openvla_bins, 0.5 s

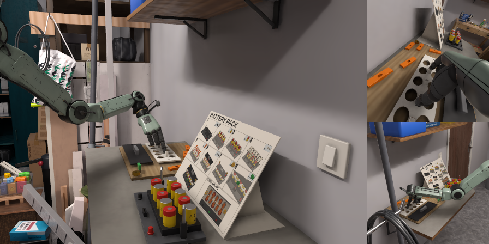R -107 114 1410, 31 90 30, 31 20 -93, 69, tips 19 -3 149, 19 117 151, 8 52 89, -13 48 79. Base. Camera 453, 2 -98 -20

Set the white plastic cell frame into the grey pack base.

130 80 106 129 128 127 117 128 142 127 129 114 129 128 128 123 128 128 124 128 128 128
